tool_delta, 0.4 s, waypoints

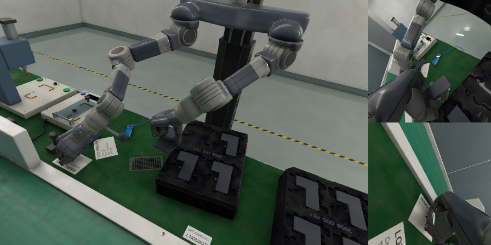R -339 559 493, -46 88 12, -44 -10 -89, 0, tips 17 39 106, 19 51 108, 6 44 68, -10 41 60, -21 40 54. L -21 448 501, -5 100 -6, 85 1 -53, 19, tips 17 -23 107, 17 -69 108, 6 -45 63, -10 -43 56, -22 -41 51. Camera 563, 5 60 80, 100 -9 0

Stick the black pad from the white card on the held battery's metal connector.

R500500501500500500506t501492502i499511501m500499504r500500502l500498504 L500500500499500499485t500492497i501508497m500500500r500500500l500500500
